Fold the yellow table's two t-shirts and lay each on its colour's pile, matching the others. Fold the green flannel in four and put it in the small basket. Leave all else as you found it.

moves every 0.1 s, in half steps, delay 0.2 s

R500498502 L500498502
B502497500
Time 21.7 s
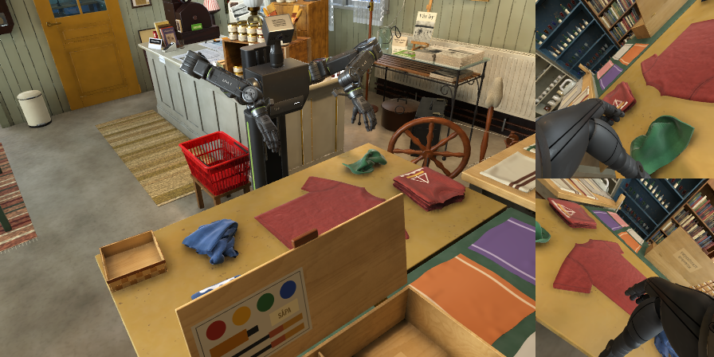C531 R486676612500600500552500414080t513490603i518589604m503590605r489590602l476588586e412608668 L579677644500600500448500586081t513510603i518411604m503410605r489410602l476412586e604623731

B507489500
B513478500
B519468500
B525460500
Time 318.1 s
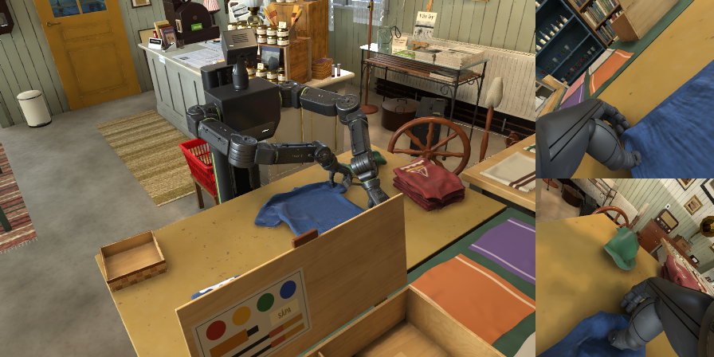C531 R551719600500600500591500541034t512514604i517561605m504561605r490562602l477565592e462658565 L574719538500600500449500586035t512486604i517438606m504439605r489439603l477439591e564653631

R490504498t500504500i500496500m500495500r500495500l500496500 L494502508t500496500i500506500m500505500r500506499l500505500
R490504496t500504500i500496500m500495500r500495500l500495500 L496502508t501496501i500507500m500505500r500506499l500504500
R490504496i500496500m500495500r500495500l500495500 L496502508t500496501i500507500m500505500r500506500l500504500
R492504496t501503501i500495500m500495500r500495500l500494500 L496502508t500495500i500507499m500505499l500504500
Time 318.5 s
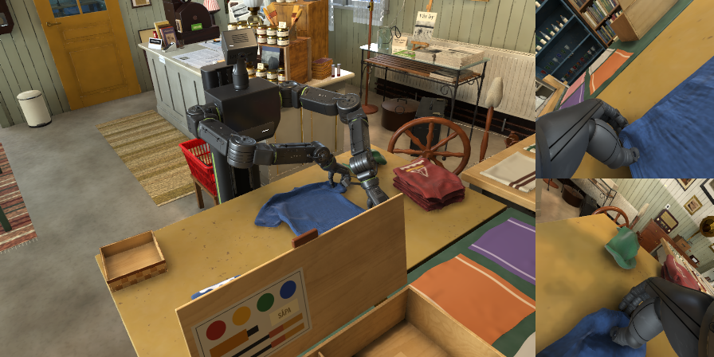C531 R550719599500600500591500541025t512518604i517556605m504555605r490556602l477560592e461658564 L574719539500600500449500586024t512481604i518445606m504444605r489446603l477445591e565653631

R492504498t500502501i500495500m500495500r500495500l500494500 L494504508t500494500i500507500m500506500r500505500l500504500
R492504498t500503501i500495500m500495500r500495500l500494500 L494504508t500494500i500506500m500505500r500506500l500504500
R490506498t500504500i500495500m500495500r500495500l500494500 L496504508t500494500i500507499m500505500r500506500l500504500
R490506496t500504500i500495500m500495500r500495500l500494500 L496504508t501494500i500506498m500505500r501506500l500504500
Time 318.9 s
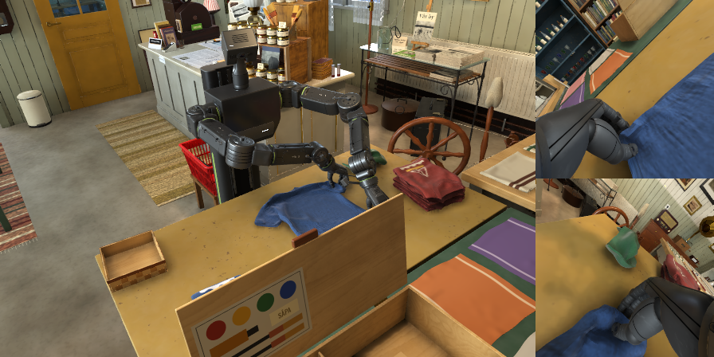C531 R548719598500600500591500541014t512523604i517551605m504549605r490550602l477553592e460658564 L573719540500600500449500586011t512476605i518453606m504451605r489453602l477450591e566652632

R490506496t500504500i500494500m500495500r500495500l500494500 L496504508t500494500m500505500l500504500
R492504498t500503500i500494499m500494499r500495500l501494500 L496504508t500496499i499502499m500506499l500504500
R494504498t500504500i500493498m500494499r500495500l501495500 L496504506t501490497i499507497m500504498l500505500
Rt500504500i500494498 Lt503474489i497515493m501508495
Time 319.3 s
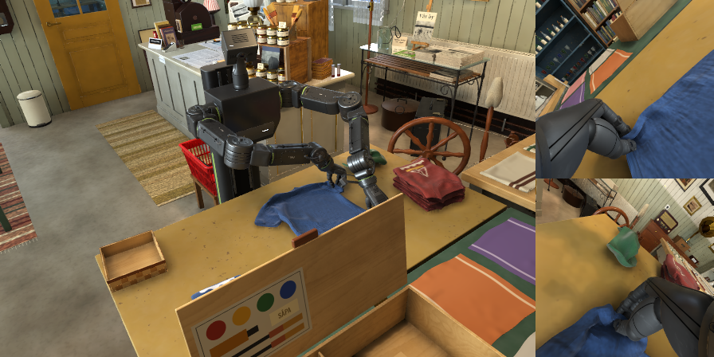C531 R547719598500600500591500541002t512529604i518545606m504543606r490543602l476545592e458658563 L572719541500600499449501586001t512471605i518458605m504456606r490461603l477456592e566652633

R496506500t500502500i500496499m500498499 Lt506461478i496522488m501512493
R496506500t502516494i499490496m500494496 Lt507458473i495524486m501513492
Rt504530485i497482492m501489494
Rt506539475i496476487m502486492
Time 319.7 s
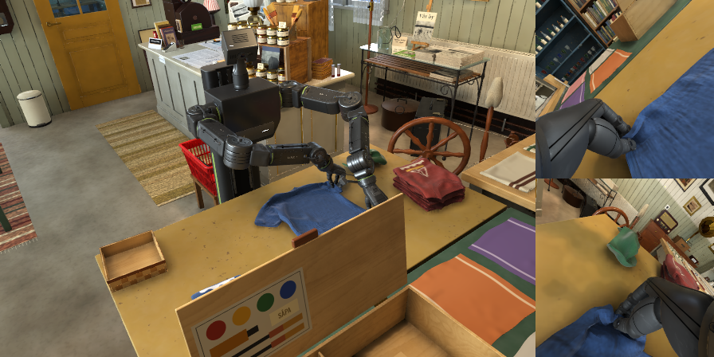C531 R547719598500600500591500541000t513530605i518543606m503541606r490538603l477540592e458657562 L572719542500600499449500586000t512470605i519459605m504456606r490461602l477460592e567652634

Rt506539475
Ri496477487
hold
Ri496476486 Lt507460474
hold
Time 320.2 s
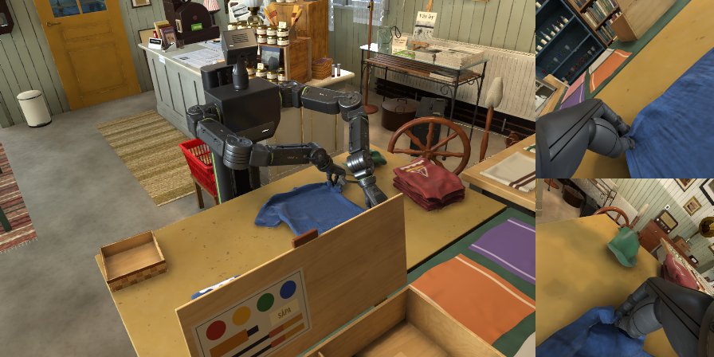C531 R546719598500600500591500541000t513532604i518542605m503540606r490538602l477540592e458658562 L572719542500600499449500586000t512468604i519459605m502457606r490461602l477461592e567652634

hold
R496496500 L498496502
R496486500 L498492502
R494476500 L496486500
R492470500 L494480500
R488466498 L492476500
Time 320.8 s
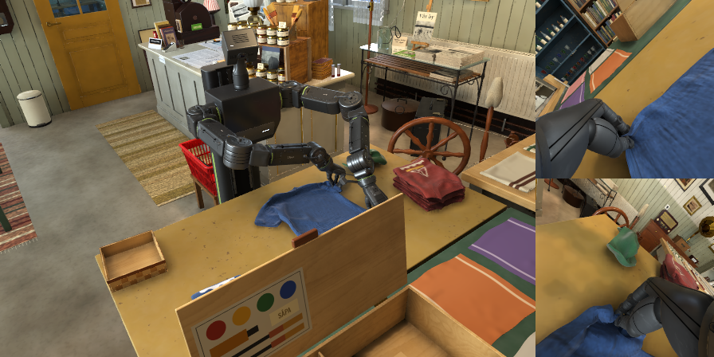C531 R546718597500600500591500541000t513533604i518542606m503540606r490538602l477540592e457657562 L572719542500600500449500586000t511467604i519459605m502457606r490461602l477461592e567652634

R486466494 L492476498
R484466491 L490478496
R484468491500500498500 L490478496502500498500
R480468491502500496500e478484485 L488480496
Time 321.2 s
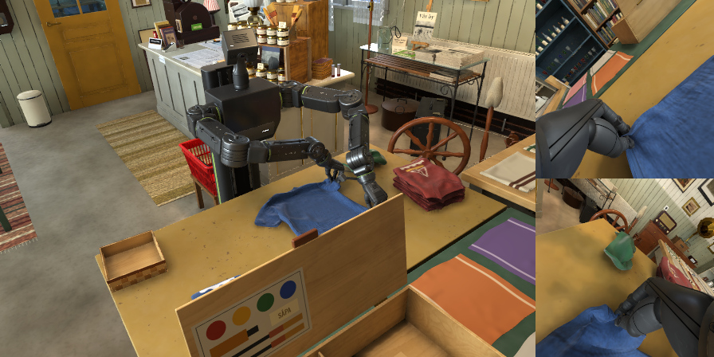C531 R545712597500600500591500541000t513533604i519542606m503540606r490538602l477540592e456654561 L571715541500600499449500586000t511467604i519458605m502457606r490461602l477461592e567650634

R476470489502500494500e472482485 L486482496502500496500
R474474489e472490485 L484484493502500496500
R476478487502500496500e468496485 L484484493502500496500
R476482487502500496500e472496487 L484486493502500496500
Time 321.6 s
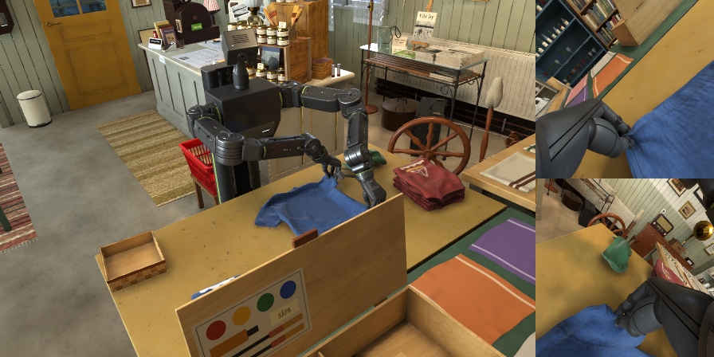C531 R542707595502600501591498541000t513533604i519542606m503540606r490538602l477540592e452651558 L570712540501600500449500586000t511467604i519458605m502457606r490461602l477461592e566648633

R478486489502498496500 L486490496
R484490493 L490494498
hold
hold
